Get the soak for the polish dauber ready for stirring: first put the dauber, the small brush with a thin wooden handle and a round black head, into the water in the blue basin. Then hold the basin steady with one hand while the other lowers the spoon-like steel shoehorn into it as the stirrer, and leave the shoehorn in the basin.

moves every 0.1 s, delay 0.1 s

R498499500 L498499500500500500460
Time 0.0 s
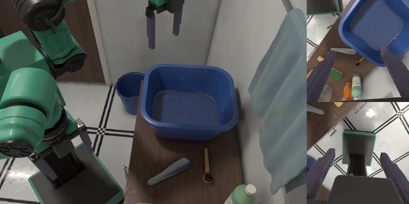C552 R456629308500600500424500435080e386583292 L509610391500600500576500565080e440567369

R499503502501500498500 L501505497500502500460
R500508506504499496500 L505513492501504500460
R501514509506498494500 L509523486502506499464
R501519512509498491500 L514531481503509499500
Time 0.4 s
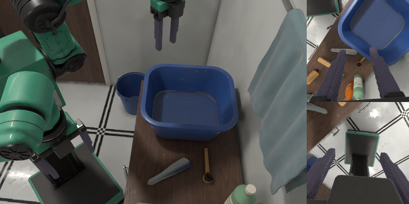C552 R456632309504600504425505434080e385583290 L511614389500600501579500562040e441568368

R501523514511497489500 L517537477503511499500e507507489
R502525516512497488500 L518540476503512499500e509507490
R502525518512497488500 L518542476503512499500e511509488
R502524519512497488500 L518542476503512498500e513511487
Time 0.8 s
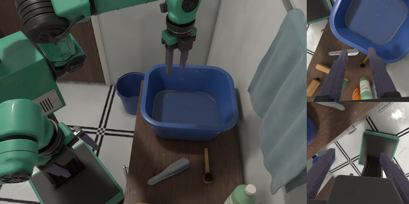C552 R457642315519596520430527434080e378589282 L519631379501600506588497548035e444571363

R502524518512497488500 L519542476503512498500e514512488
R501524517512497488500 L519542475503513498500
R501525517512497488500 L519542475503513498500
R502524517512497488500 L519541475502512499500
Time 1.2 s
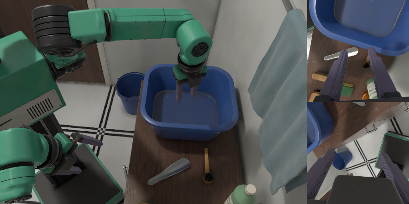C552 R459653323534586537440551438080e372600274 L527650368503599511595493530035e451577358

R501522517511497489500 L520541475502512499500
R501520515510497490500 L520542475503512498500e522520491
R501516512508498491500 L520542475503512498500
R500512509506499494500 L520542475502513498500
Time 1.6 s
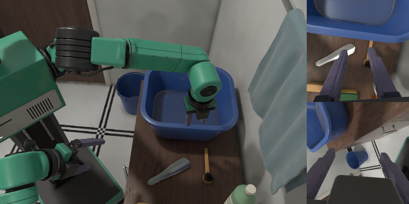C552 R460663330545573552452569445080e367613269 L536668357506599515599492513035e460585353

R499507505504499496500 L520542476502513498500
L519542476503513498500
R499500501 L517541478502511498500
L515541481501507498500
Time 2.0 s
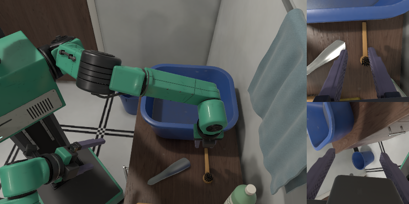C552 R460666332548568556456573448080e366619268 L545687347510598518599491493035e470598349

L511537486
L507530491
L504519494
hold
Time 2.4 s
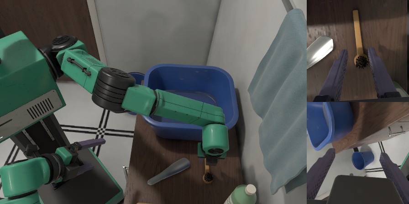C552 R460666332548568556456573448080e366619268 L549702341511598519599490489035e476612349

hold
hold
hold
hold
R499499501
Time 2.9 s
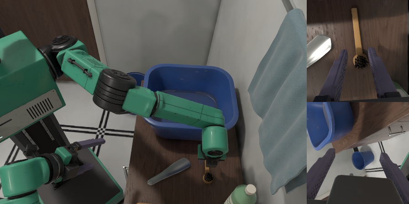C552 R460666332548568556456573448080e366619268 L549703341512598518599490489035e477613349

L499498501
hold
hold
L499500500
L500510499500501500500
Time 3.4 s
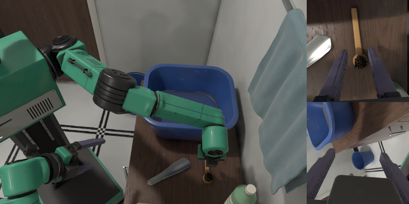C552 R460665332548568556456573448080e366619268 L549703341512598518599490489035e477613349

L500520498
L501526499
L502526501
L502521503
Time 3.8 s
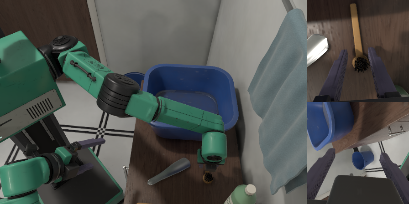C552 R460666332548568556456573448080e366619268 L550710340512598518599490489035e479619350

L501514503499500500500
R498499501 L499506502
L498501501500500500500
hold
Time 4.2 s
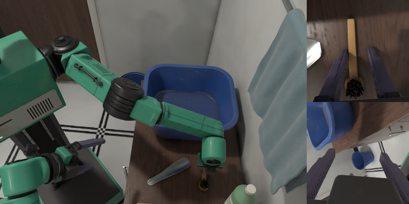C552 R460665332548568556456573448080e366618268 L551718341512598518599490489035e481625352

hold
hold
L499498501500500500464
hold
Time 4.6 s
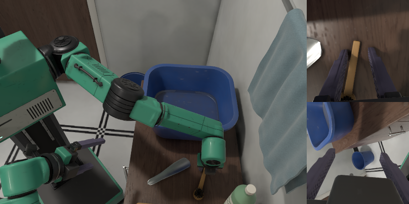C552 R460665332548568556456573448080e366618268 L551718341512598518599490488035e481625352

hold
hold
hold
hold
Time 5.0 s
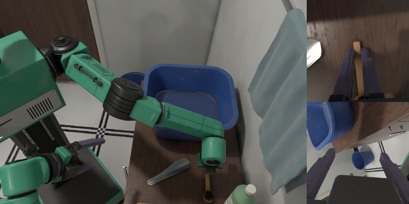C552 R460665332548568556456573448080e366619268 L551717341512598518599490489011e481625352

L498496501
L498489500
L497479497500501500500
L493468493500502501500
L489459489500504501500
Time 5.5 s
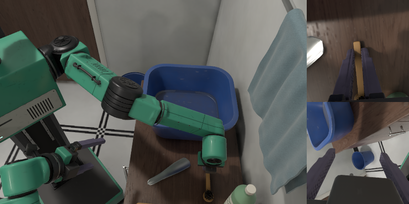C552 R460666332548568556456573448080e366619268 L551713340512598518599490488011e480622351

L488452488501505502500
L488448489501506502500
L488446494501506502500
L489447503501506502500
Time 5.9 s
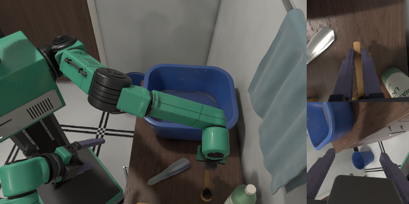C552 R460665332548568556456573448080e366619268 L547694335511598517598492481011e473609347

L488451515501506503500
L486460527501507503500
L485474540501507503500
L485487549501506503500
